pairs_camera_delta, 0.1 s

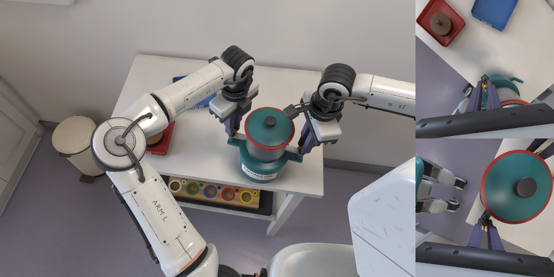R 268 20 800, 4 51 86, -13 -85 51, 15. L 72 -30 840, 4 50 87, 74 -60 31, 15. Base. Camera 890, -5 -49 -87

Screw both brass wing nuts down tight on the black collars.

R: position x=+10 y=-19 z=+9 rotation rx=+0.9 ry=+0.2 rz=+0.2 grip=-15 | L: position x=+5 y=-5 z=+1 rotation rx=+0.7 ry=+0.1 rz=-0.1 grip=-15 | base forward=+0 left=+0 turn_left=+0.0
